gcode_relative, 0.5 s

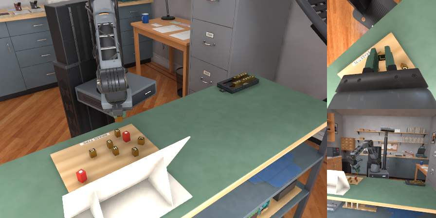R 368 -241 962, -35 35 -87, 71 71 0, 19. Base. Camera 975 -764 1442, -53 67 -51, 79 61 -2

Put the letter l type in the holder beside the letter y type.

G91 G1 X31.0 Y142.5 Z-0.4 A0.0 B0.2 C-13.7 S0.0
